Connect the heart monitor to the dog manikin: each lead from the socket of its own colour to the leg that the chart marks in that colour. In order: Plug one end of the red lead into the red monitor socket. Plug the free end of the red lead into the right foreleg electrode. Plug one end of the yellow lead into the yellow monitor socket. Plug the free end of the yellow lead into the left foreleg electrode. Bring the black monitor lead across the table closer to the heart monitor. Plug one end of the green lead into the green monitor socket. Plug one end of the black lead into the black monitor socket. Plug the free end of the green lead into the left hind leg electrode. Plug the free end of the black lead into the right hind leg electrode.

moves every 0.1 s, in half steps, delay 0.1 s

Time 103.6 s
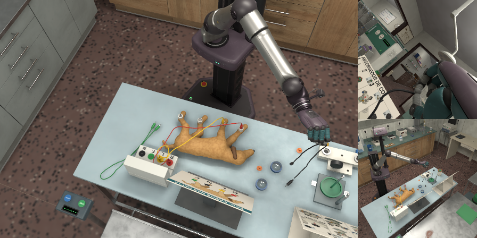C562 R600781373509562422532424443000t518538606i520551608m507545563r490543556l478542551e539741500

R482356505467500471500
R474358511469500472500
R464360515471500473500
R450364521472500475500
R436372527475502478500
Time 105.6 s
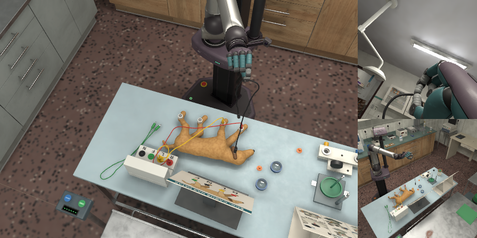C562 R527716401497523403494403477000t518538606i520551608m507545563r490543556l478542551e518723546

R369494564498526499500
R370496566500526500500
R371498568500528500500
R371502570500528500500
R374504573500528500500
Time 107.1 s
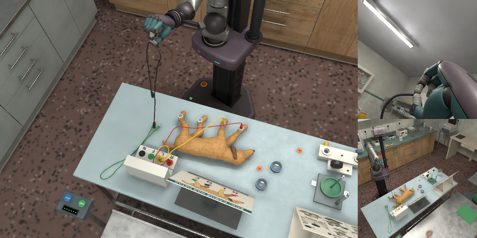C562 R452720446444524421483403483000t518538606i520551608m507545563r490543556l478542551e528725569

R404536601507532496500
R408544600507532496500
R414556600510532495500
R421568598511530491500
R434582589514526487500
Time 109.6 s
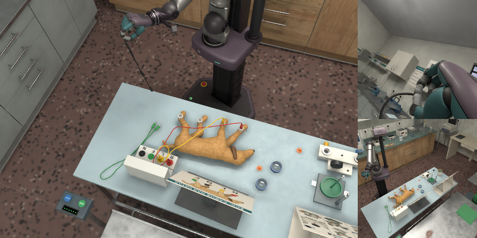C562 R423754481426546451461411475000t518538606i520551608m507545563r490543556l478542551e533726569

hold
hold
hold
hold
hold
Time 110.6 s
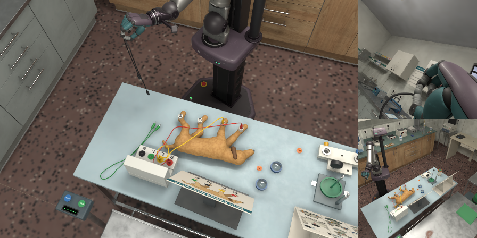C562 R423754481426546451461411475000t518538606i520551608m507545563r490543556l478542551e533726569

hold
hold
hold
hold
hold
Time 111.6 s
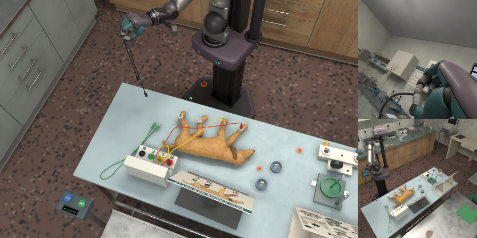C562 R423754481426546451461411475000t518538606i520551608m507545563r490543556l478542551e533726569

hold
hold
hold
hold
hold
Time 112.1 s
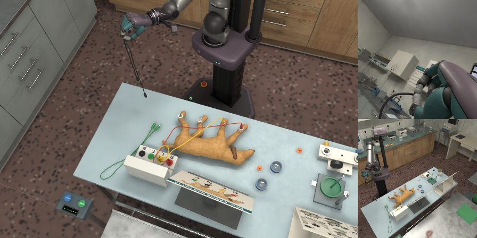C562 R423754481426546451461411475000t518538606i520551608m507545563r490543556l478542551e533726569

hold
hold
hold
hold
hold
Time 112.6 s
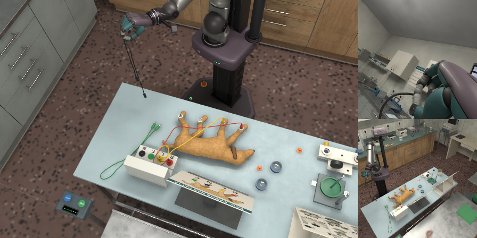C562 R423754481426546451461411475000t518538606i520551608m507545563r490543556l478542551e533726569

hold
hold
hold
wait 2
Re507498490
hold
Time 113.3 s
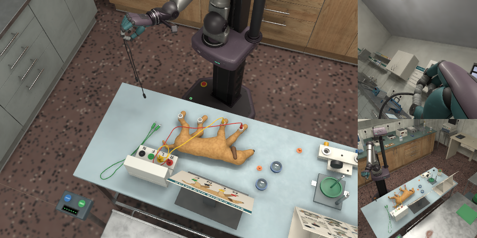C562 R423754481426546451461411475000t518538606i520551608m507545563r490543556l478542551e534726569

R501506504e513498483
R506526516503502497500
R507552531507506492500
R510576543510508486500
R511594549513508483500e520504495
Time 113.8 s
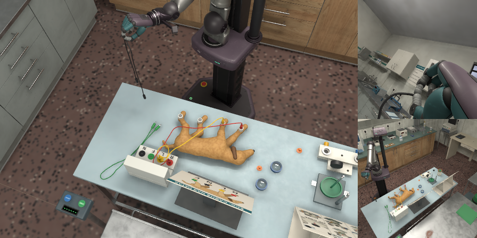C562 R423759484426549453459413474000t518538606i520551608m507545563r490543556l478542551e537726567

R505606547514508481500e510500486
R496612536517506478500
R480612513517504476500
R465606490516500473500
R450598464516496475500
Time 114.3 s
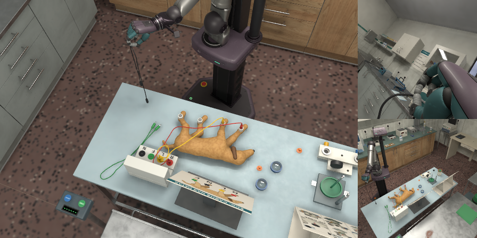C562 R423781491432563462446422467000t518538606i520551608m507545563r490543556l478542551e533725562

R443590446513494477500
R439582432513490479500
R438578426512490481500
R437574423511490484500
R439574424508490486500
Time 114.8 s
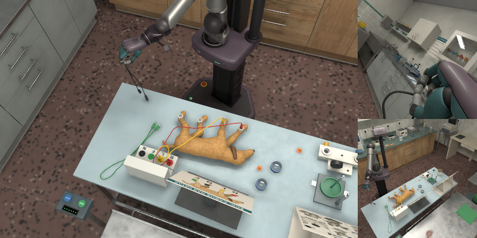C562 R412799479445576465437435457000t518538606i520551608m507545563r490543556l478542551e513723545

R441574424508490488500
R443576425508490488500
R445580425507492490500
R447582426507492492500
R448584428507492492500
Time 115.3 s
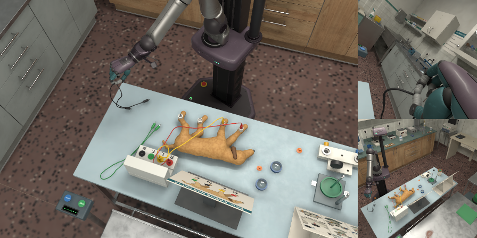C562 R400814464454583467435444450000t518538606i520551608m507545563r490543556l478542551e494729528

R448584428506492493500
R449584431506494493500
R451586431506494495500
R454588430505494497500
R456590431505494497500
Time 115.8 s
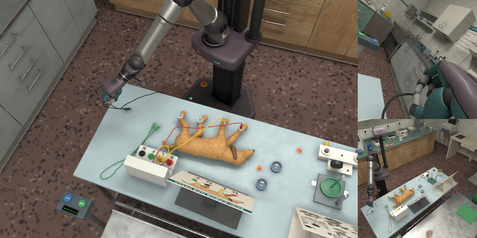C562 R390832449460586469435449444000t518538606i520551608m507545563r490543556l478542551e478741515

R455592433504494499500
R457592433504494499500
R458594436
R461594434502496501500
R460594436501496502500
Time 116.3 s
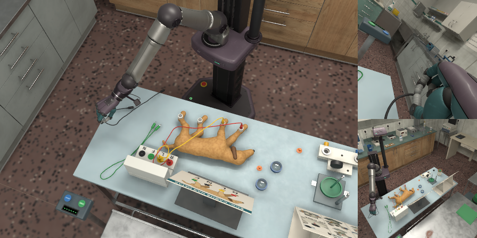C562 R381851435462588470436452440000t518538606i520551608m507545563r490543556l478542551e466758503

R460594436501494502500
R462596437499494504500
R464596439499494504500
R469592443498496506500
R473586450498496508500
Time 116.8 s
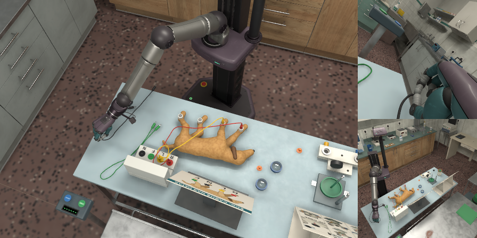C562 R373870422462587469439452437000t518538606i520551608m507545563r490543556l478542551e458780495

R478574460
R484556470
R491536487t500499500i499503499m500500503r500499502l500499501
Rt500489501i498516500m500498507r500499504l501498505
R500500500t499482501i497521500m499499507r500498508l501497506
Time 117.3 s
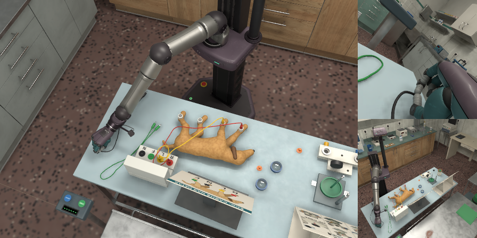C562 R369883415460586468442450436000t517538606i519552607m507545564r490542557l478541552e456793491

R499488502t499484501i497518501r500499505l501498506
R500464500t499490500i498511500m500500506
R501440502r500500502
R507416510i500502500l500500502
R512408516r500500502
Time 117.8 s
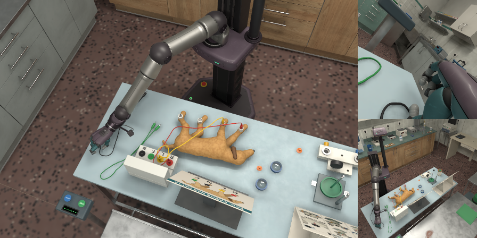C562 R369878415460586468442449437024t516519607i516575608m507543574r490541564l479539558e457788492

R512430516
Rr500499501
R505486506
hold
hold
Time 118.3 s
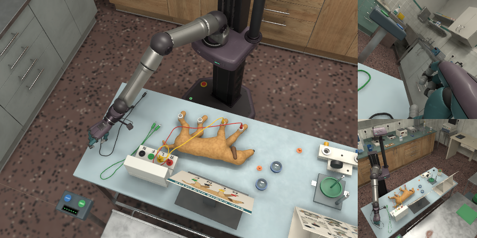C562 R371868417460586468442449436025t516519607i516575608m507543574r490540566l479539560e458779494

hold
hold
R521496514499490498500
R540494528500478494500
R554492537501466488500
R559492534502458486500
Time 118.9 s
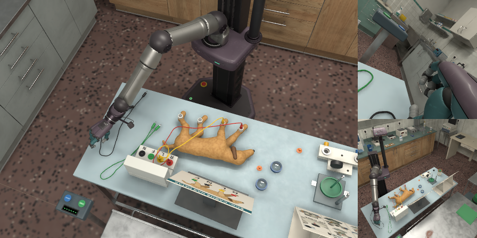C562 R374867419463587466445450433025t516519607i516575608m507543574r490540566l479539560e454776502

R553494526504456487500
R546494522504458487500e438510611
R540492520503458488500e458512577
R537494521504458487500
R541498523506456485500
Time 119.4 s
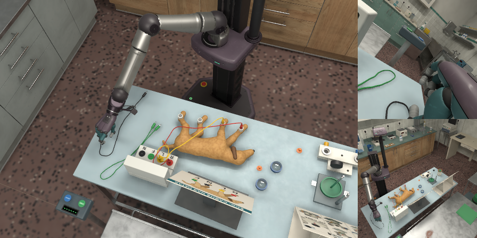C562 R384866424481590460462456418025t516519607i516575608m507543574r490540566l479539560e444775521

R543502523509454484500
R546504522511452484500
R542504521513452485500
R542502519512452487500
R541502518512452487500
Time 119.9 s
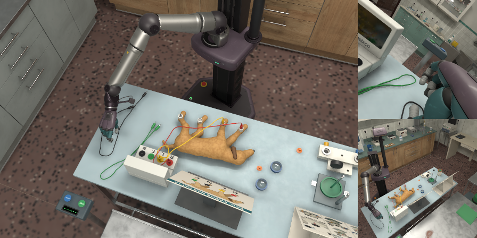C562 R393867428503593463486464408025t516519607i516575608m507543574r490540566l479539560e446775516

R541500516512454487500
R539500516514454487500
R539502516515454490500
R540500514515454490500
R541502516515454492500e492546477
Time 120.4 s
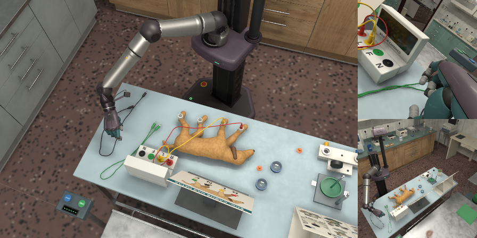C562 R402867431520595476514473405025t516519607i516575608m507543574r490540566l479539560e446781510

R542502514515454492500e495550474
R543502517517454492500t499492507i498511510
R543502517517454492500t499488514i498514516
R545502515518454495500t499487515i499512513
R545504515518454495500
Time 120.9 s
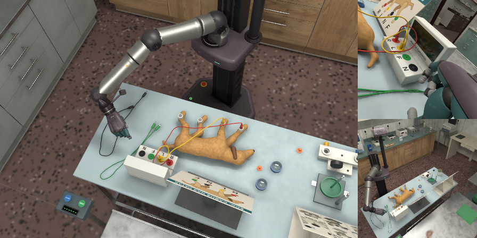C562 R410868434530595494542481411040t515510617i514587621m507543574r490540566l479539560e447790505

R547504516518454497500
R549506517518454497500
R553506518517454499500
R555510518519454499500
R557512519518454501500
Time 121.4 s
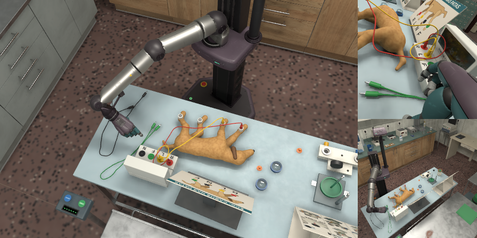C562 R419870438530594515568490427046t515505624i515589624m507543574r490540566l479539560e450797497

R560520524518454501500
R559530528516458503500
R553542532514466502500
R540540526510476503500
R523528519
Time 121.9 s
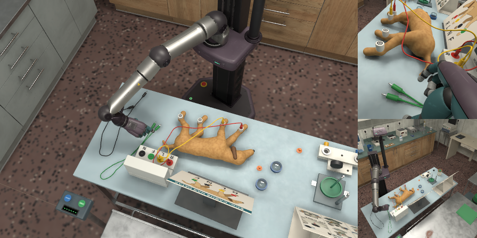C562 R430875443522592534586499449046t515505624i515589624m507543574r490540566l479539560e456797491

hold
hold
hold
R501498502
R502498507
R504500530500500508500e519458491
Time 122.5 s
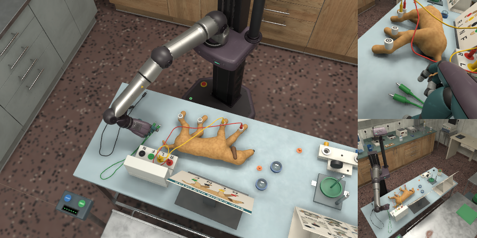C562 R432878445520591536588500452046t515505624i515589624m507543574r490540566l479539560e457797490

R505502556501500517500e535424487
R504508572501498525500e549408483
R504514572501498525500e548422485
R501520559500498521500e537450488
R502524544500498515500
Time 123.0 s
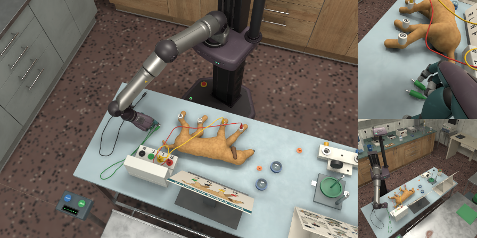C562 R432880457507593537587512453046t515505624i515589624m507543574r490540566l479539560e464782487

R500526527
R501524517
R497516510
R494510507
R484502504
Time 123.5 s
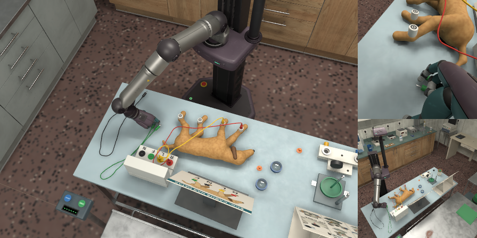C562 R432884460503593537587515454046t515505624i515589624m507543574r490540566l479539560e465782487

R479500502
R473500500
R471500500
R471498498
R473498498
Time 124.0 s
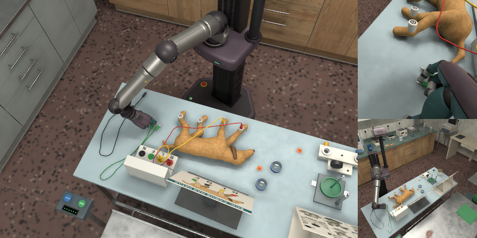C562 R427885460504593537587515454046t515505624i515589624m507543574r490540566l479539560e462786488

R474498496
R476498497
R476500497
R478500496
R482500497
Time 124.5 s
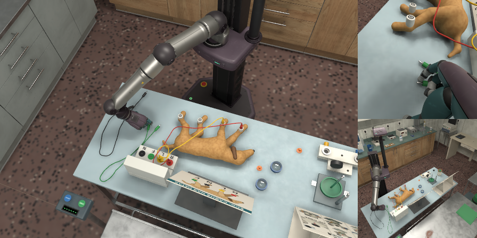C562 R422885459504593537587515454046t515505624i515589624m507543574r490540566l479539560e460790489

R490498499
R496484499
R501472496501502498500
R506462481499502489500
R509460463498502479500
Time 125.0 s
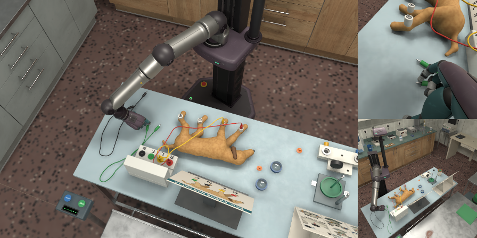C562 R421882458505593537587514453046t515505624i515589624m507543574r490540566l479539560e459791489

R513470450498500472500
R513482448500500473500
R513492462499500481500
hold
hold
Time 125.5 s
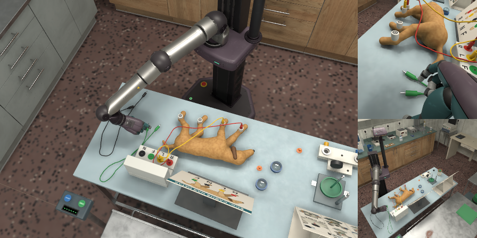C562 R423878449519591536588500453046t515505624i515589624m507543574r490540566l479539560e454806491

hold
hold
R501498502
R506508502498500501500t501504495i501491489
R514528502495500503500t501510487i501488484
R522544502493500504500t501510484i501490486
